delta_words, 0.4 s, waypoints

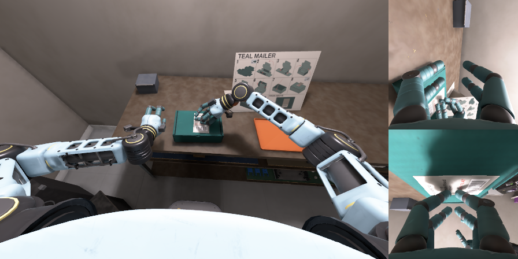R 27 482 384, -71 71 1, -1 0 -100, 5, tips 18 -11 131, 19 11 131, -19 10 131, -19 -10 131. L -148 422 352, 3 44 90, 1 -90 44, 33, tips 18 25 131, 19 -25 131, -19 -25 131, -19 25 131. Base. Head 4 56. Camera 1379, 0 83 55, 100 0 0

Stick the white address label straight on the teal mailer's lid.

R near 36 tipnear 1 close 1t501500501i500500500m500500500r500500500 L left 2 up 1 tipaway 0 open 1t500500500i500500500m500500500r500500500 B500500500
